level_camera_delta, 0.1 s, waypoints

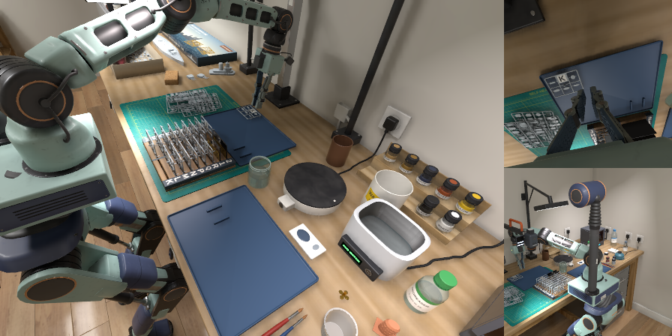R 48 465 873, -18 98 -12, 52 -1 -86, 14. Base. Camera 1338, 4 68 73, 100 -6 0

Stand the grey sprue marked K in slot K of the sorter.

R492507511501500500500 B500499500
